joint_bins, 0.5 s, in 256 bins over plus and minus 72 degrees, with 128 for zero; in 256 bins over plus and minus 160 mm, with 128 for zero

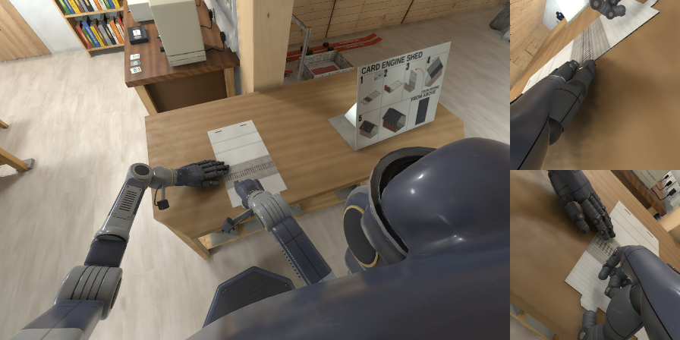R joints 19 -27 -28 118 -17 -51 6, 363 -129 808, 10 0 -99, 99 1 10, 29, tips 16 17 107, 16 77 107, 6 44 74, -10 40 66, -22 39 60. L joints 7 39 -42 43 82 -65 -90, 511 -32 753, 1 -28 -96, 1 96 -28, 34, tips 55 -104 74, 27 -147 91, 5 -158 95, -17 -148 92, -39 -122 85. Torso joints 600. Base. Camera 92 -30 1448, 48 -25 -84, -45 -89 0

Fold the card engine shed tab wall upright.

128 128 129 126 128 130 128 77 128 128 128 128 128 128 128 128 128 128 128 128 128 128 128 128 128 128 127 128 128 128 49 128 128 128 128 129 128 128 131 132 128 129 131 128 128 128 128 128 128 128
